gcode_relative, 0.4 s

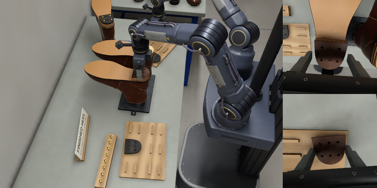R 525 -437 30, 0 0 -100, -21 -98 0, 70. L 471 100 245, -1 0 -100, 13 -99 0, 82. Base. Camera 211 971 1189, 18 -61 -77, -96 -27 -1

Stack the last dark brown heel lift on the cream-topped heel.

T1 G91 G1 X-3.3 Y32.5 Z53.2 A0.2 B0.1 C1.8 S60.1
T2 G91 G1 X-7.9 Y51.7 Z26.0 A-0.2 B-0.5 C1.0 S82.0
